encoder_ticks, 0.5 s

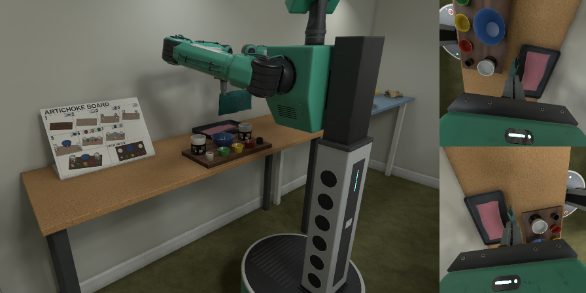R joints 89 40 -79 105 92 -101 -25, 567 -173 263, -1 0 -100, -100 1 1, 2. L joints 103 19 -97 95 101 -86 -15, 567 11 263, 0 0 -100, 100 0 0, 2. Torso joints 643. Base. Camera -588 986 523, 73 -59 -35, -63 -77 -1
3066,2502,1146,3237,3097,904,1769,2,3218,2270,949,3132,3203,1066,1873,2,643,0,0,2048

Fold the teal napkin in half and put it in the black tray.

3065,2503,1144,3241,3075,915,1768,0,3219,2271,945,3136,3181,1078,1877,0,643,0,0,2048
